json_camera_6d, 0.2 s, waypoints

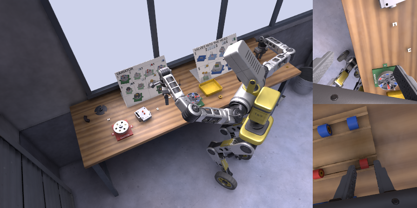R 916 -413 1981, 9 64 76, 91 -36 19, 33. L 68 -50 1448, 9 64 77, -1 -77 64, 110. Base. Camera 1371, -9 -63 -77
{"right": {"position": [0.916, -0.413, 1.981], "rotation": [-0.399, -0.680, 0.616, 0.912, -0.363, 0.190], "gripper": 0.033}, "left": {"position": [0.068, -0.050, 1.448], "rotation": [-0.996, 0.068, 0.064, -0.011, -0.769, 0.639], "gripper": 0.110}, "base": [0.000, 0.000, 0.000]}

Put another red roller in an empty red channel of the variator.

{"right": {"position": [0.917, -0.413, 1.981], "rotation": [-0.399, -0.680, 0.616, 0.912, -0.363, 0.190], "gripper": 0.000}, "left": {"position": [0.068, -0.050, 1.448], "rotation": [-0.996, 0.068, 0.064, -0.011, -0.769, 0.639], "gripper": 0.110}, "base": [0.000, 0.000, 0.000]}
